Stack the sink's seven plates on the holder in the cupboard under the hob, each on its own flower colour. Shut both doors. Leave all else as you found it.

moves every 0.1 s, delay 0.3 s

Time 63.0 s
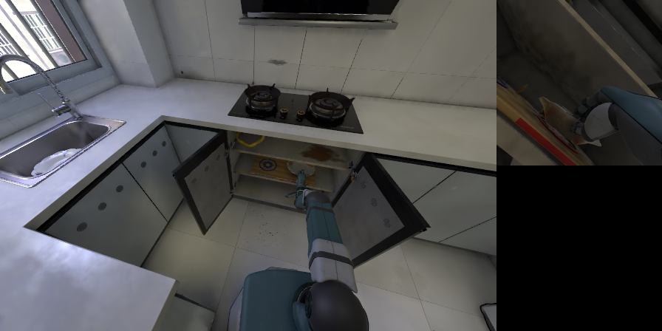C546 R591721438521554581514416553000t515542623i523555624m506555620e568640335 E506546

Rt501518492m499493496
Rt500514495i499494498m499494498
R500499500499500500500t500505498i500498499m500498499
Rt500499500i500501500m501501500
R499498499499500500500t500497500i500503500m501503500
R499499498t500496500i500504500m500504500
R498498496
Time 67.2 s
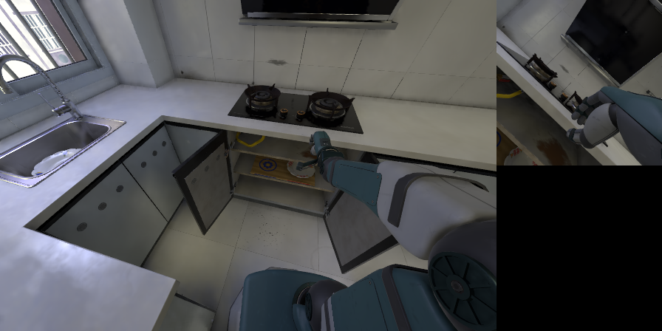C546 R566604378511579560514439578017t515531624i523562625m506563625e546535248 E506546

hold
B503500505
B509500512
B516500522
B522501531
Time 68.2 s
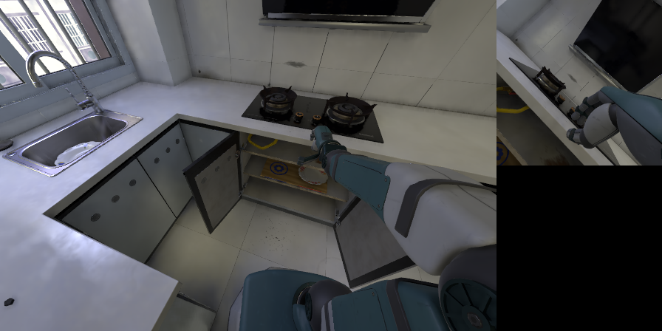C546 R565603378511580559514440579017t515531624i523562625m506563625e545535248 E506546

B552503573
B555504578
R500500500500500500500 B558504581
B559505583
R499500500 B560505584
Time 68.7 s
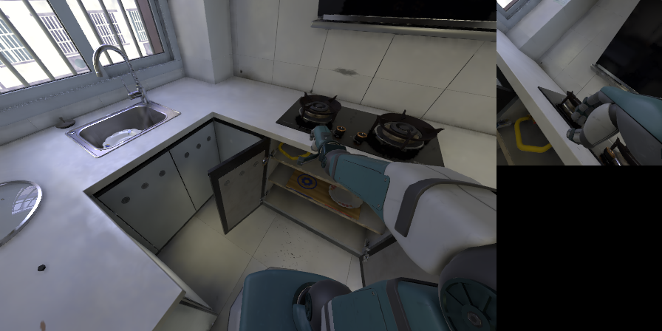C546 R565603378511580559514440579017t515531624i523562625m506563625e545535248 E506546

B560505584
B560505583
B559505582
B557505579
B554504575
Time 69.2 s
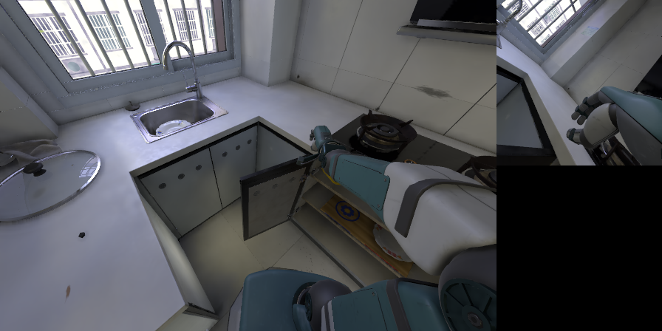C546 R565603378511580559514440579017t515531624i523562625m506563625e545535248 E506546

B550504570
B546504565
B542503558
B538503550
R501500500 B532502543
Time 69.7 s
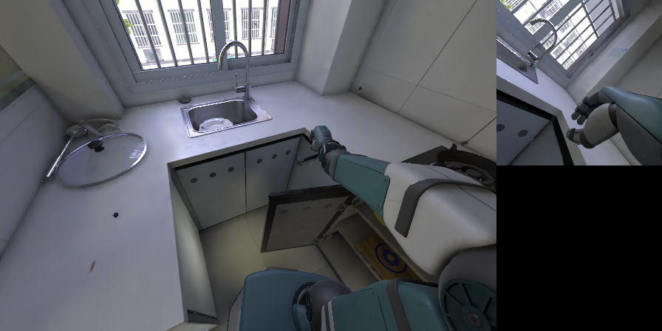C546 R565603378511580559514440579017t515531624i523562625m506563625e545535247 E506546

B526502535
B519501525
B513501517
R501499499 B507501509
hold
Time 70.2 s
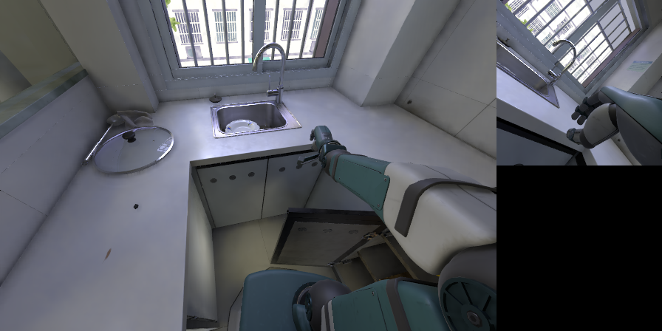C546 R565603378511580559514440579017t515531624i523562625m506563625e546535247 E506546

hold
hold
hold
hold
hold
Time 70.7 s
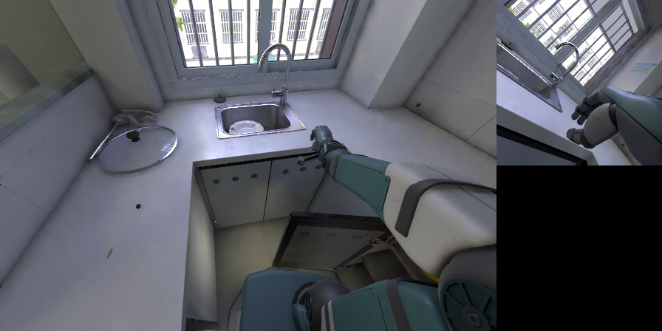C546 R566603378511580559514440579017t515531624i523562625m506563625e546535248 E506546

hold
hold
R498500503t500498500i501503500m500502500 B500500500
R489499519496497501500t500486500i501515500m500514500
R479498536492494501500
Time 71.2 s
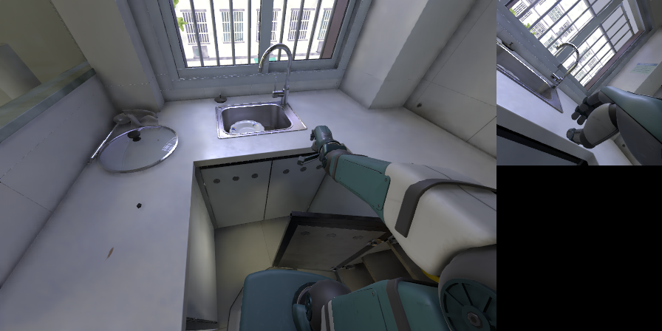C546 R566603378511580559514440579017t515531624i523562625m506563625e545535248 E506546

R472498544491493501500
R469497543491492501500i500503500
R466497542491492501500
R464498542491493501500
R462498540491493501500
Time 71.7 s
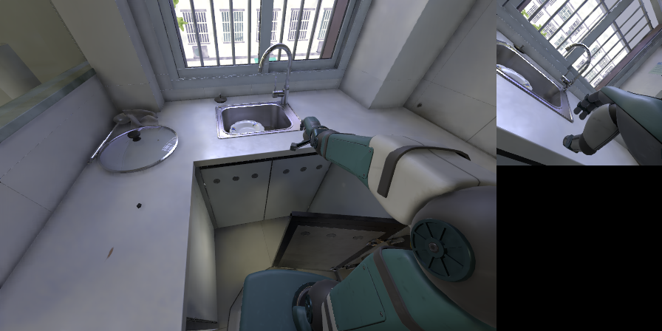C546 R555602394505587549507450587045t515517624i524577625m506577625e547535262 E506546

R461498538491493500500
R459498537492493500500
R458500536492493500500
R457501534491493500500
R456503533491493499500
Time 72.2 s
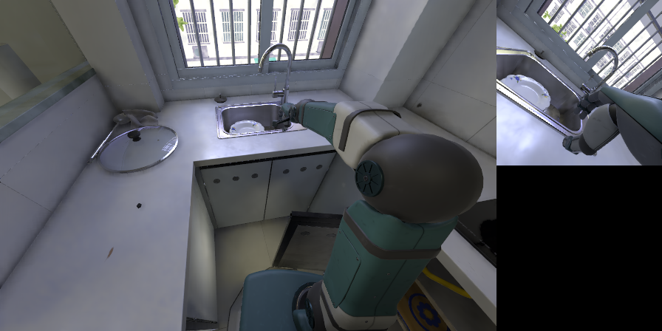C546 R536601414499594534496466594045t515517624i524577625m506577625e546540284 E506546

R456507532490493499500
R457511531489494499500
R462520529488495498500
R467529526487496498500
R476535519487497498500
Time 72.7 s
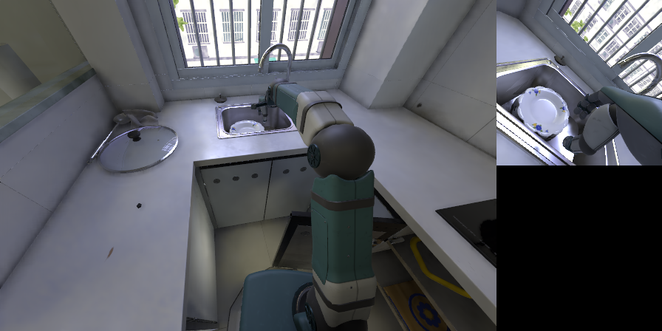C546 R514605430498599515484485598045t515517624i524577625m506577625e538554308 E506546

R485535512489498498500
R493534503491499498500
R497532497492500499500
R500519496496500499500
hold
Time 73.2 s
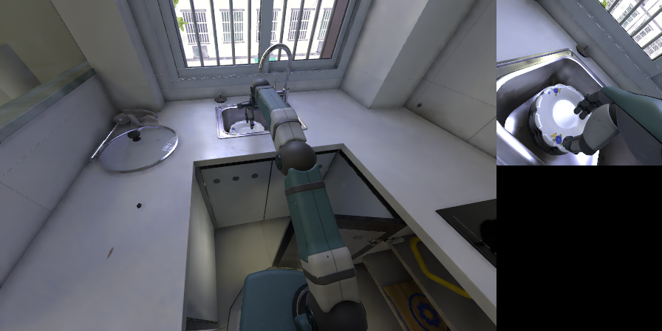C546 R504622438502600493479507597045t515517624i524577625m506577625e531580328 E506546

R500499500500500500500
hold
hold
hold
hold
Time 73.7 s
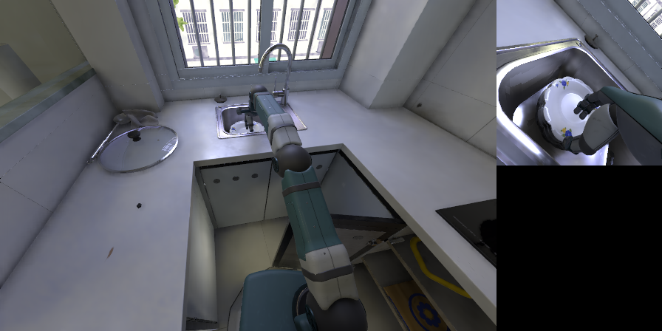C546 R504627437502599489479512597045t515517624i524577625m506577625e531582329 E506546

hold
R501509500499500500500
R502518500
R503521500498500500500
R502517500
R501515500499500500500
R500514500499500500500
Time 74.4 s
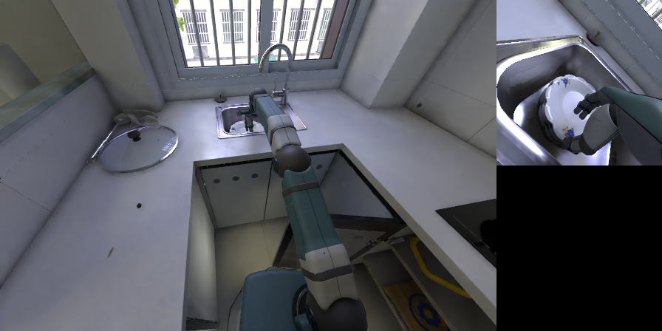C546 R504632437503599488479513597045t515517624i524577625m506577625e531583329 E506546

R500513500499500500500
R500512500499500500500
R500507500
hold
hold
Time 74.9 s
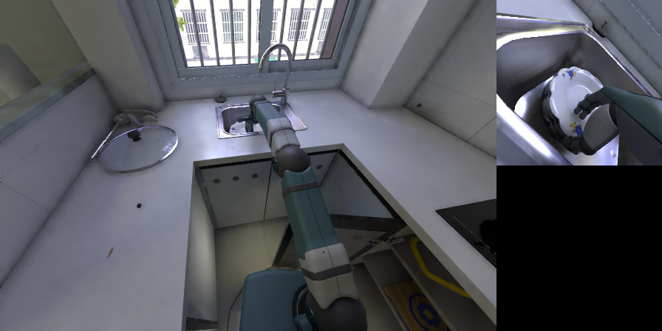C546 R504640437503599486480515597045t515517624i524577625m506577625e531585330 E506546

Rt500505500i500496500m500496500
hold
Rt500505500m500496500
Rt500499500i500496500m500496500
Rm500501500
Ri500497500
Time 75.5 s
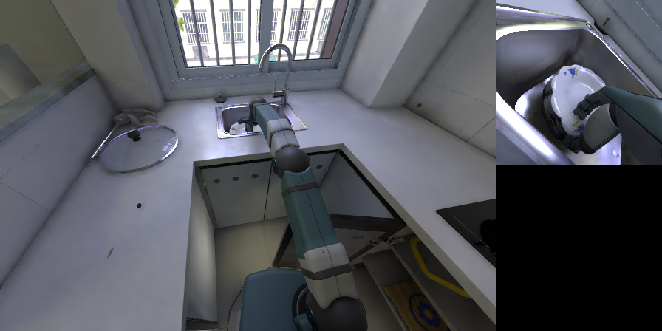C546 R504641437503599485480515597040t515519624i524574625m506574625e531585330 E506546

Rt500501500i500501500m500499500
Rt500507499i499498500m500496499
hold
hold
Rt500507500i500498500m500497500
Rt500508499i500497500
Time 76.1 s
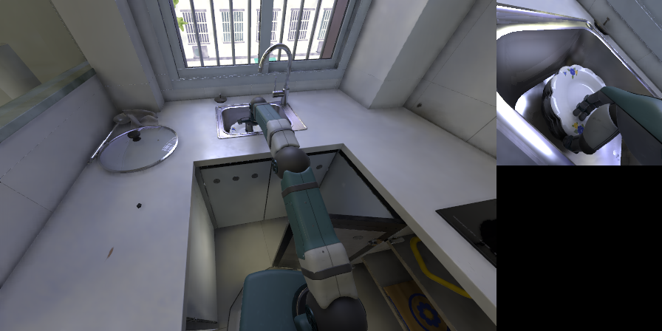C546 R504641437503599485480515597037t515519624i524571625m506572625e531585330 E506546

R500498501t500509499m500496500
R500494502t501511498i500495499m500495499
R499490503501500500500t501512498m500494498
R499488504502500500500t501513498i499495499m499493498
R499488504503500501500t500512498i499495499m499492498
R499488503504500501500t500511498i499494499m499491498
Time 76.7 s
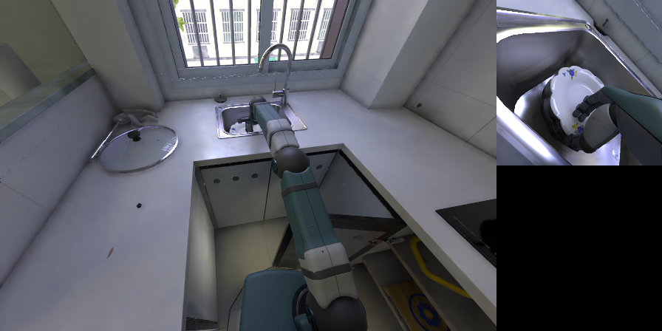C546 R504638437503599486480514597031t516523624i524568625m507570625e531586331 E506546

R499487503504500501500t500512497i500493498m500491497
R500487503504500501500t500512497i500493498m500491497
R500488504505500501500t500512497i499492498m500491496
R500486503505500501500m499491497
R499487503505500501500t500510498i499493499m499489496
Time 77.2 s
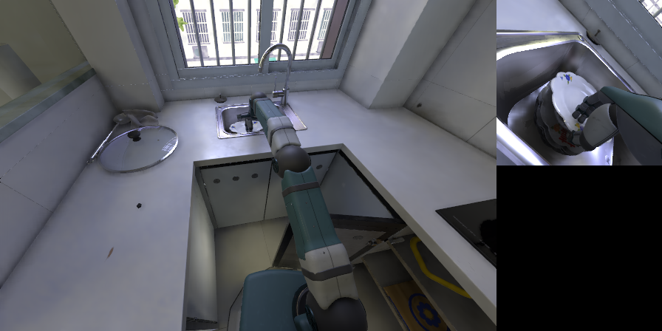C546 R504632439501600493479508598020t516530623i524564624m506566625e531582329 E506546

R499487503506500501500t500510497i499493498m499489495
R500487502506500501500t500511497i500493498m500489495
R501487501506500501500t500511497i499492498m500489495
R501486500506500501500m500489496
R501483500508500501500t500509498i499492498m499489496
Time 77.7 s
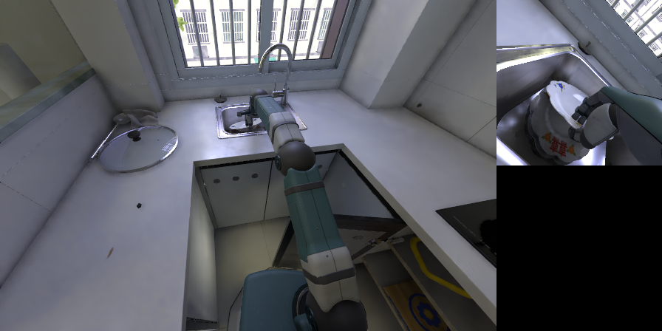C546 R503626442499600503479497598007t516538621i523559623m506561624e532576326 E506546

R501478498511500502500t501509497i499492497m499489495
R502472495514500503500t501511496i499492497
R502466492517500504500t501513495m500493497
R502465491517500504500i499492497m500494498
R503461488516500503500t501513495i499491497m500493497
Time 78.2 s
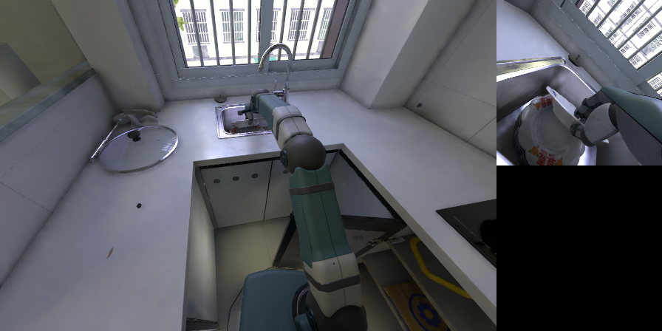C546 R503616442496598521480479596000t515540621i523555623m506553622e533564318 E506546

R503456486514500503500m499491495
R504452483513500503500i498490496m499489494
R505450481511500503500t501514495i498490496
R508452475509500502500
R512457467507501501500
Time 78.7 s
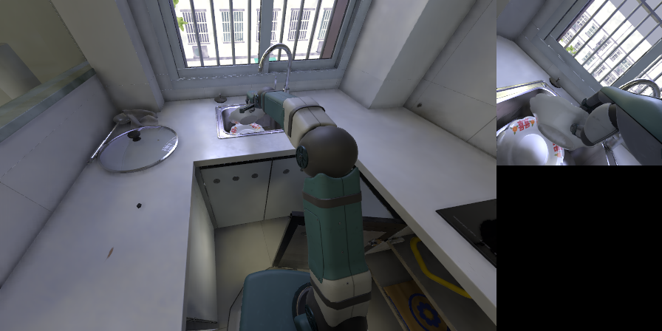C546 R504595436490588547482452586000t515541621i523555624m506555624e537550302 E506546

R518467460505501501500
R522477455502502501500
R524486452500502500500
R524492450499503500500
R524496449498503500500
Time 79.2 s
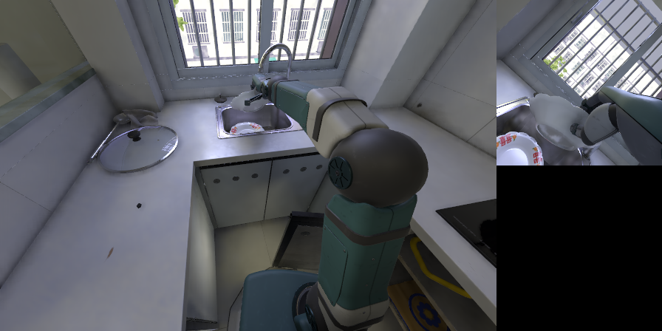C546 R511575419489582557485442580000t515541622i523554624m507555624e542539280 E506546

R523498449497503499500
R523498449496503499500
R522498449496503499500
R517499459
R509499479t502513496m498489494
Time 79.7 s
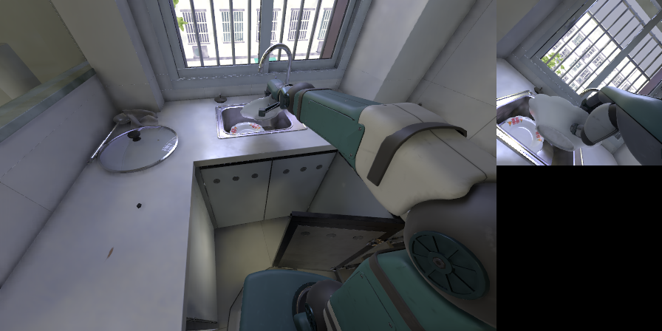C546 R523573392492583555488445583000t515541622i523555624m507555624e547535253 E506546

R503500496499501500500
R501500501
hold
hold
hold
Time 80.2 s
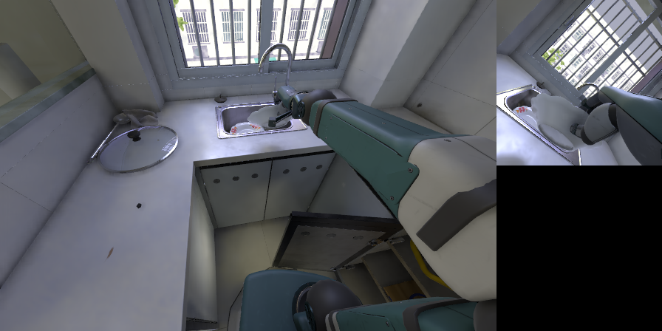C546 R528573382494585553490447584000t514541622i523555624m504554624e548536243 E506546

B497500495
B491500487
B483500477
B476501468
R501498499 B469501458
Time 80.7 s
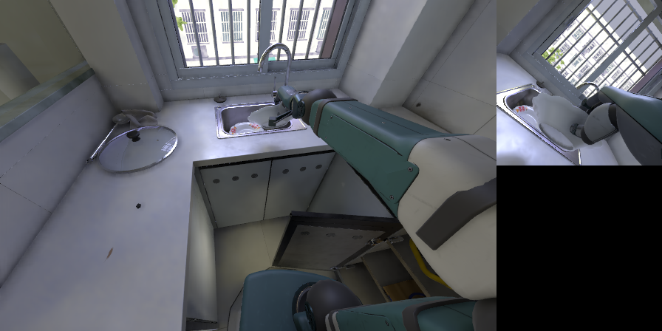C546 R528573382494585552490447584000t514541622i523555624m504554624e548536243 E506546

B463502451
B458502444
B453503437
Rt501513494i498489495 B449503431
R501499499 B445504425
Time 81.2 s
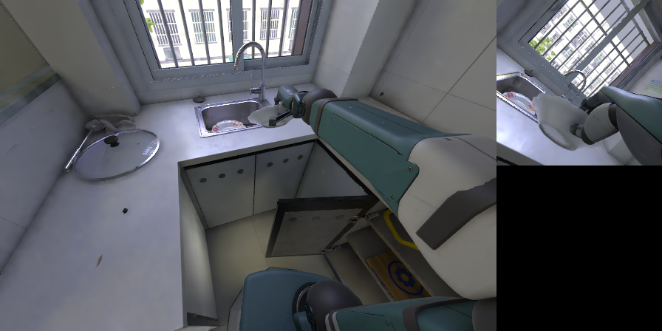C546 R528573382494585553490447584000t514541622i523555624m504554624e548536243 E506546

B443504421
B441505418
B439505417
B438505417
B439505418
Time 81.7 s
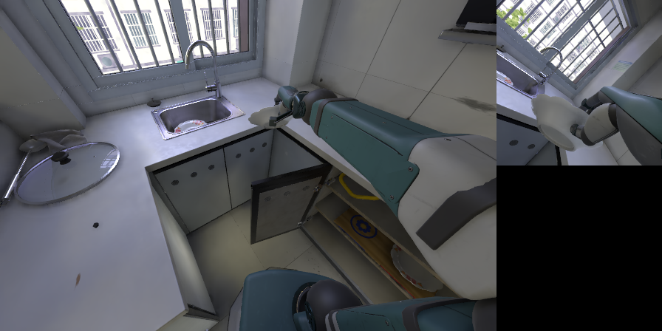C546 R528573382494585553490447584000t514540622i523554624m504554624e548536243 E506546

B441505419
B443505422
B445504427
B449504432
B453503437
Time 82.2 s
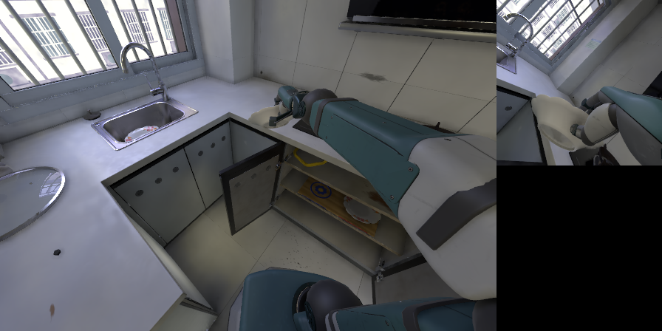C546 R528573382494585553490447584000t514540622i523554624m504554624e548536243 E506546

B459503443
B464502452
B470502460
R499499500 B476502469
B484501478
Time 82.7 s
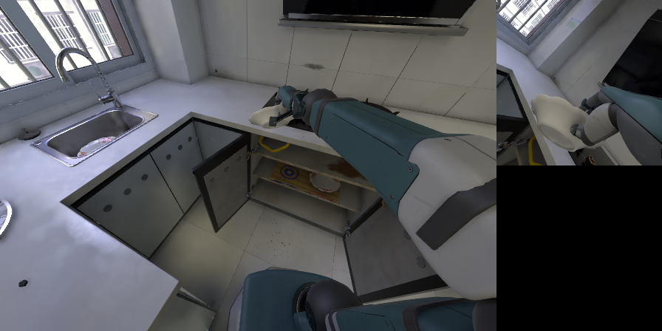C546 R528573382494585553490447584000t514540622i523554624m504554624e548536243 E506546

B491501489
R499500500t501513496i498489495m501489494
hold
R500499500
R500498500501500500500
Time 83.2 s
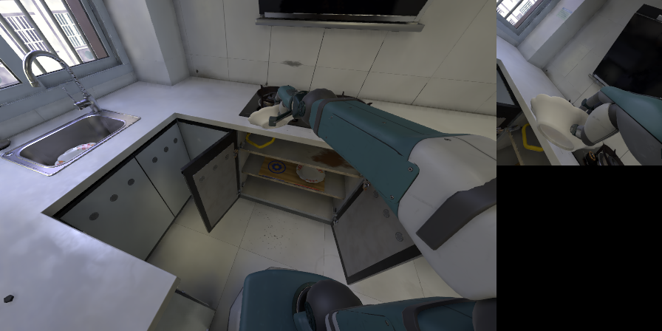C546 R528573382494585553490447584000t514540622i524554624m505554624e548536243 E506546

hold
hold
hold
hold
hold
